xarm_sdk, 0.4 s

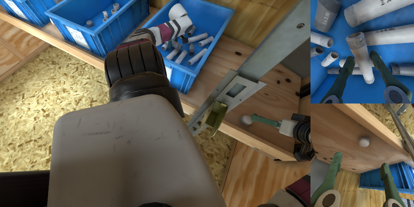R 526 93 136, 20 50 -84, -90 43 4, 100. L 343 685 56, 11 30 -95, -76 -59 -28, 43. Camera 66 60 600, 11 42 -90, 97 -26 0
right.set_servo_cartesian([525.9, 92.9, 136.0, 177.1, 32.6, -117.1])
right.set_gripper_position(850)
left.set_servo_cartesian([343.3, 684.7, 56.3, -163.6, 9.5, -49.6])
left.set_gripper_position(370)

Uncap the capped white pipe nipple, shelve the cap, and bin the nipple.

right.set_servo_cartesian([525.9, 92.8, 136.1, 177.1, 32.6, -117.1])
left.set_servo_cartesian([347.8, 686.3, 137.7, -163.9, 10.1, -49.3])
left.set_gripper_position(709)
